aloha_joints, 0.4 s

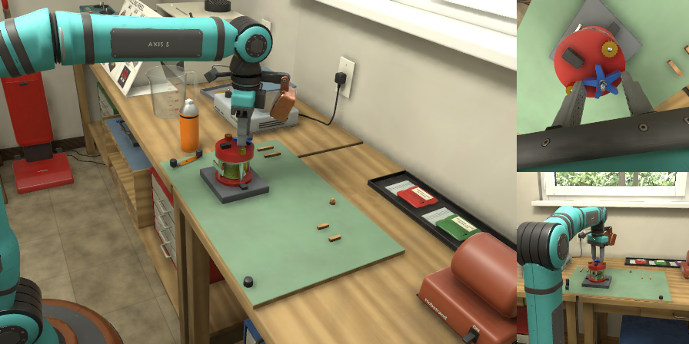R joints 23 -2 96 0 87 31, 589 -224 143, 0 0 -100, 81 59 0, 47. Camera -95 -883 621, 64 57 -52, 69 -72 6
[0.400, -0.040, 1.669, -0.001, 1.512, 0.541, 0.43]

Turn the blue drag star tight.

[0.402, -0.040, 1.670, 0.003, 1.512, 1.606, 0.34]
